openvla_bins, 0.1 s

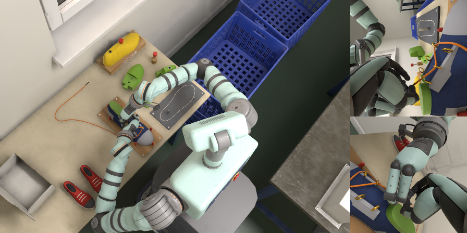R -222 -2 1596, -32 13 94, -67 68 -31, 0, tips 14 32 91, 16 43 92, 6 38 53. L -208 7 1599, -45 -45 77, -80 59 -12, 6, tips 14 -26 91, 15 -53 92, 5 -36 62. Base. Camera 2436, 12 -35 -93

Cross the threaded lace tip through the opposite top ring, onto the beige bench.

128 128 128 128 128 128 2 128 128 128 128 128 128 128 128 128 127 127 129 129 128 129 18 128 128 128 128 128 128 128 128 128 128 128 128
